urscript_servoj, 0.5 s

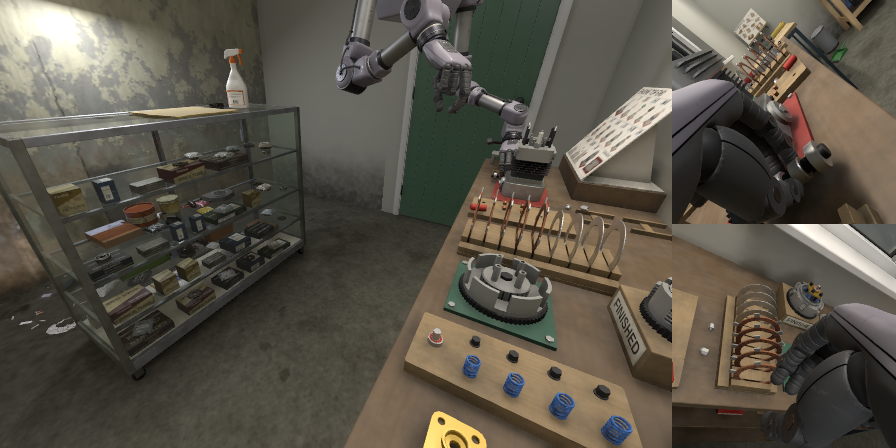R joints -6 14 126 10 -83 8, 430 -315 1087, 0 0 -100, 100 0 0, 24, tips 15 27 124, 22 66 126, 5 66 125, -11 41 66, -27 38 60. L joints -7 7 81 71 -55 -102, 384 155 831, 32 -26 -91, -35 86 -37, 10, tips 15 -35 123, 22 -61 125, 5 -59 125, -12 -41 59, -27 -38 54. Torso joints 662. Base. Camera 885 -930 1143, -74 49 -46, 55 84 1
servoj([-0.0968, 0.2455, 2.2029, 0.1799, -1.4454, 0.1462]) # right
rq_move(191) # right
set_thumb([0.015, 0.027, 0.124]) # right
set_index([0.022, 0.066, 0.126]) # right
set_middle([0.005, 0.066, 0.125]) # right
set_ring([-0.011, 0.041, 0.066]) # right
set_little([-0.027, 0.038, 0.060]) # right
servoj([-0.1254, 0.1238, 1.4120, 1.2447, -0.9607, -1.7753]) # left
rq_move(227) # left
set_thumb([0.015, -0.035, 0.123]) # left
set_index([0.022, -0.061, 0.125]) # left
set_middle([0.005, -0.059, 0.125]) # left
set_ring([-0.012, -0.041, 0.059]) # left
set_little([-0.027, -0.038, 0.054]) # left
set_torso([0.662])
set_base([0.000, 0.000, 0.0000])

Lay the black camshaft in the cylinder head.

set_thumb([0.015, 0.027, 0.125]) # right
set_middle([0.005, 0.067, 0.125]) # right
set_ring([-0.012, 0.040, 0.066]) # right
set_little([-0.027, 0.038, 0.059]) # right
servoj([-0.1579, 0.1268, 1.5146, 1.2019, -0.9812, -1.6947]) # left
rq_move(255) # left
set_thumb([0.019, -0.063, 0.110]) # left
set_index([0.021, -0.045, 0.119]) # left
set_middle([0.005, -0.044, 0.117]) # left
set_ring([-0.012, -0.042, 0.056]) # left
set_little([-0.027, -0.039, 0.052]) # left
set_base([0.000, 0.000, 0.0001])
